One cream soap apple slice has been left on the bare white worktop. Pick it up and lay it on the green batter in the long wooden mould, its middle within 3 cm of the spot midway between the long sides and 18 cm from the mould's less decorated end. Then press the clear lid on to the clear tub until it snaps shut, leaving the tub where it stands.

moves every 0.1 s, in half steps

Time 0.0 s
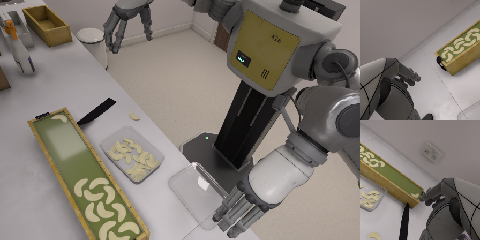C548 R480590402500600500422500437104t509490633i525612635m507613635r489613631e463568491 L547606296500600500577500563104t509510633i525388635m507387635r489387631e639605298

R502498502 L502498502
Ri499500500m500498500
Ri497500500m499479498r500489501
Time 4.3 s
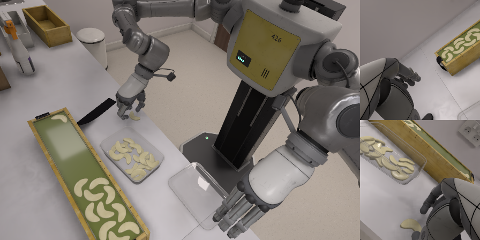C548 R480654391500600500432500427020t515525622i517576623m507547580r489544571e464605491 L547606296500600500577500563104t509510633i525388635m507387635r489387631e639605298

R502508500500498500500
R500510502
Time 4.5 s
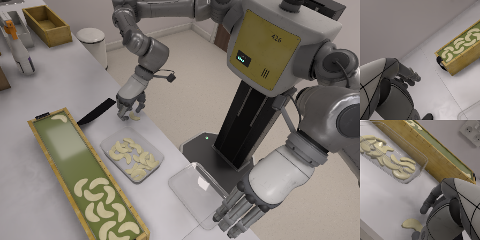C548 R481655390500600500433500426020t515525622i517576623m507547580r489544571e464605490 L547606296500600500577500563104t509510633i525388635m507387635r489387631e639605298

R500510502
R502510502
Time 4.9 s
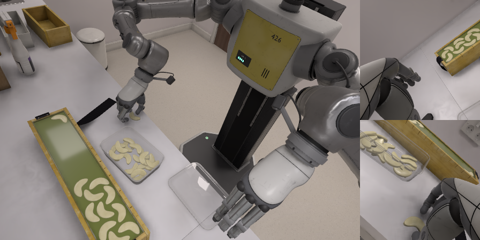C548 R480657391500600500433500426020t515525622i517576623m507547580r489544571e464607491 L547606296500600500577500563104t509510633i525388635m507387635r489387631e639605298

R502512502
R502498502
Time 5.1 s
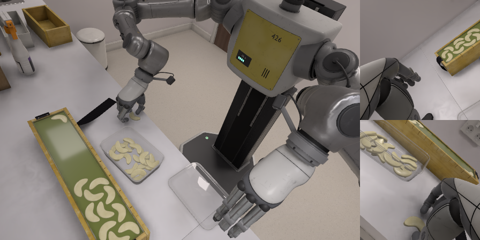C548 R480657391499600500433499426020t516525621i517576622m507547580r489544571e464607491 L547606296500600500577500563104t509510633i525388635m507387635r489387631e639605298

Rt500500501
Ri500501501
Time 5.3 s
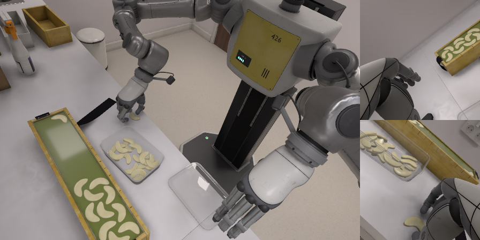C548 R480657390500600500433500426020t515525622i517576623m507547580r489544571e464607491 L547606295500600500577500563104t509510633i525388635m507387635r489387631e639605298

Ri500501501
hold
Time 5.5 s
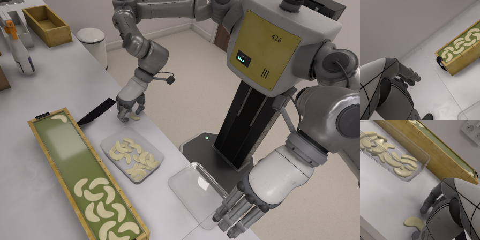C548 R480657391500600500433500426021t515525622i517576623m507547580r489544571e464606491 L547606296500600500577500563104t509510633i525388635m507387635r489387631e639605298

Ri499501501
Rt501502500i500498500
Rt501505500i500495500
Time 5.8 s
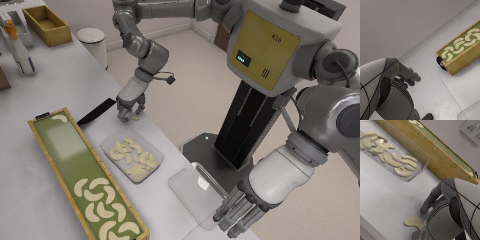C548 R481657391500600500433500426020t515525622i517576623m507547580r489544571e464606491 L547606296500600500577500563104t509510633i525388635m507387635r489387631e639605298

Rt501505500
Rt501505500i501495500
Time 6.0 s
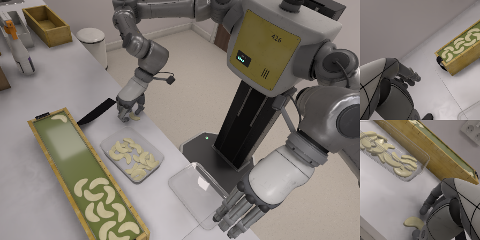C548 R480657390500600500433500426015t516529622i518573623m507547580r489544571e464606491 L547606296500600500577500563104t509510633i525388635m507387635r489387631e639605298

Rt501505500i501495500
Rt501505500
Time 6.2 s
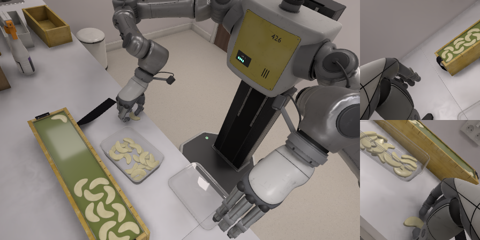C548 R480657391500600500433500426011t516531622i518570623m507547580r489544571e464606491 L547606296500600500577500563104t509510633i525388635m507387635r489387631e639605298

Rt501505500i500496500
Rt501505500i500496501
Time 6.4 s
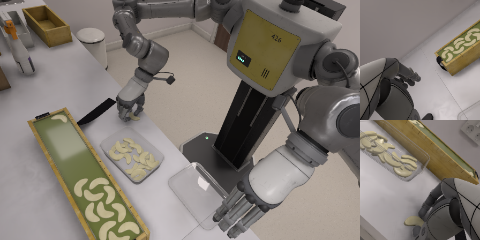C548 R480657391500600500433500426007t517535622i518568623m507547580r489544571e464606491 L547606296500600500577500563104t509510633i525388635m507387635r489387631e639605298

Rt501505500i500496501
Rt500501500i500499500
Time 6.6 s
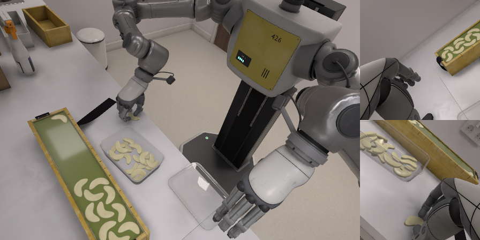C548 R480657390500600500433500426005t517536623i518567624m507547580r489544571e464606491 L547606296500600500577500563104t509510633i525388635m507387635r489387631e639605298

R502502502t500504498i500497498m500500498r500500498
Rt500504498i501496497m500500496r500500497
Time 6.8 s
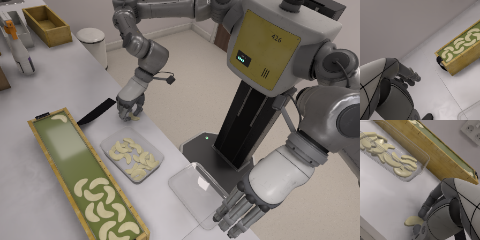C548 R481657391500600500433500426004t517536623i518567624m507547579r489544571e464606491 L547606296500600500577500563104t509510633i525388635m507387635r489387631e639605298

Rt500506498i501494498
R500502502t500506499m500500497r500500497
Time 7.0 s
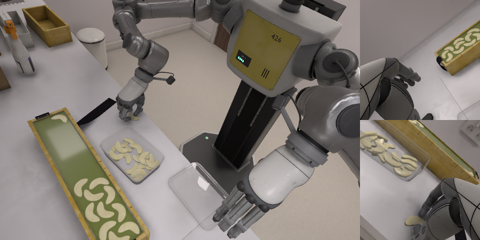C548 R481657391500600500433500426004t517536622i519567623m507547576r489544569e464607491 L547606296500600500577500563104t509510633i525388635m507387635r489387631e639605298

Rt500505499m500500497r500500497
R502504502m500500497r500500497
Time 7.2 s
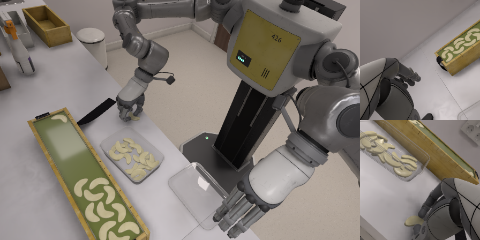C548 R480657390500600500433500426004t517536622i519566623m507547575r489544567e464607491 L547606296500600500577500563104t509510633i525388635m507387635r489387631e639605298

Rt500506498m500500497r500501497
Rt500506498m500500497r500501497
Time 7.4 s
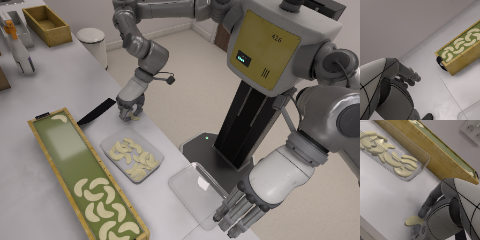C548 R480657390500600500433500426004t517536622i518566623m507547573r489544565e464607491 L547606296500600500577500563104t509510633i525388635m507387635r489387631e639605298

hold
Rt500506499m500501498r500501498
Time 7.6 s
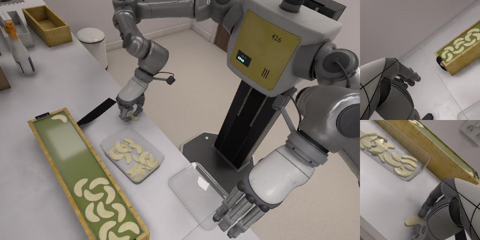C548 R480657390500600500433500426004t517537622i518566623m507548570r489545562e464607491 L547606296500600500577500563104t509510633i525388635m507387635r489387631e639605298

hold
R502500502
R500488502
